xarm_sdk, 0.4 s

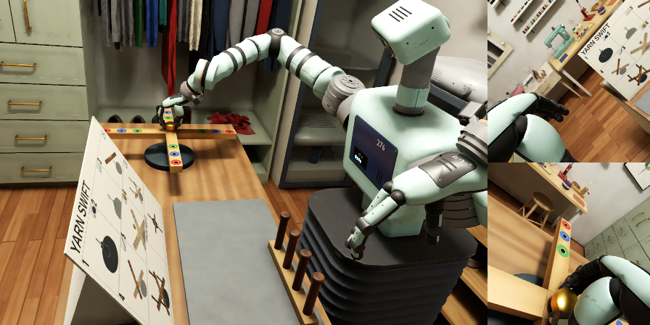R 553 -381 118, 0 1 -100, 92 -40 -1, 25, tips 13 21 104, 19 58 105, 3 59 105. L 381 431 371, 0 0 -100, -100 0 0, 81, tips 13 10 103, 18 -89 104, 3 -90 105. Base. Camera 647 684 626, -27 -83 -50, -96 24 13
right.set_servo_cartesian([553.4, -381.1, 118.4, -179.6, -0.3, 66.6])
right.set_gripper_position(261)
right.move_thumb(12.7, 20.9, 104.3)
right.move_index(18.8, 57.6, 105.1)
right.move_middle(3.1, 58.8, 105.0)
left.set_servo_cartesian([380.6, 431.2, 371.0, 179.9, -0.1, -89.9])
left.set_gripper_position(850)
left.move_thumb(12.7, 10.3, 103.3)
left.move_index(17.8, -89.0, 104.3)
left.move_middle(3.5, -89.5, 105.2)
base.move(0.0, 0.0, 0.0)

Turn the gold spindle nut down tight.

right.set_servo_cartesian([554.8, -383.0, 118.9, -179.8, 0.1, 15.1])
right.set_gripper_position(124)
right.move_thumb(13.7, 24.4, 103.4)
right.move_index(17.6, 54.8, 104.2)
right.move_middle(4.1, 55.8, 105.0)
left.set_servo_cartesian([380.9, 431.4, 371.0, 179.9, -0.1, -89.9])
base.move(0.0, 0.1, 0.0)
